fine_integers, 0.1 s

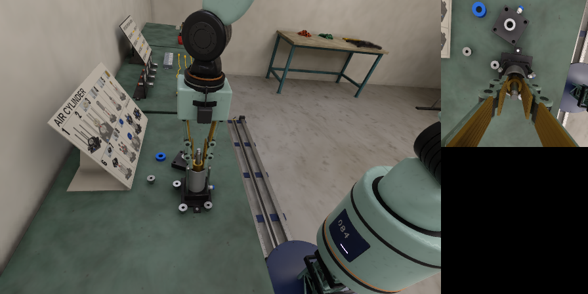R 608 -192 997, 0 0 -100, -100 0 0, 28. Camera 660 254 1433, -19 -74 -64, -98 14 12
60841,-19206,99742,-22218,22161,1,2806

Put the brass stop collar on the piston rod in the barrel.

60835,-19207,99755,-22215,22160,-4,4036
